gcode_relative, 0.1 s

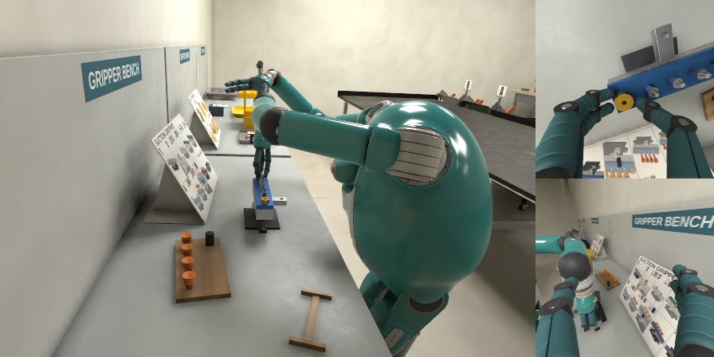R 523 -285 378, 24 96 -13, 97 -24 3, 126, tips 0 -75 146, 12 74 147, -12 74 147. L 429 -130 123, -2 15 -99, 11 98 14, 28, tips 0 23 146, 12 -22 147, -12 -22 147. Base. Camera 222 1000 536, 15 -93 -35, -98 -18 5

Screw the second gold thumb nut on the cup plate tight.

T2 G91 G1 X-0.1 Y0.5 Z0.0 A0.0 B0.2 C-0.4 S18.6
T2 M100 (thumb) 0.0 -3.1 0.0
T2 M100 (index) 0.0 2.6 0.0
T2 M100 (middle) 0.0 2.7 0.0
